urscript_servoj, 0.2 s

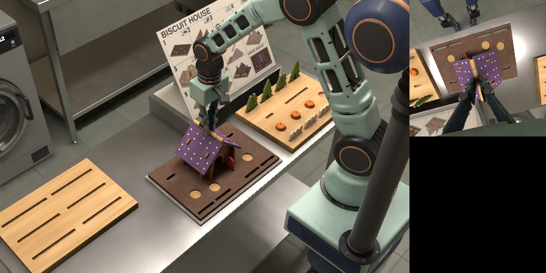R joints -11 25 -6 113 4 41 4, 475 46 168, 1 0 -100, 2 100 0, 12. Torso joints 451. Base. Camera -288 825 1196, 50 -51 -70, -71 -71 0
servoj([-0.1970, 0.4443, -0.1122, 1.9720, 0.0722, 0.7151, 0.0648])
rq_move(233)
set_torso([0.451])
set_base([0.000, 0.000, 0.0000])

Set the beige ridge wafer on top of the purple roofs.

servoj([-0.1914, 0.4455, -0.1085, 1.9786, 0.0782, 0.7026, 0.0576])
rq_move(234)
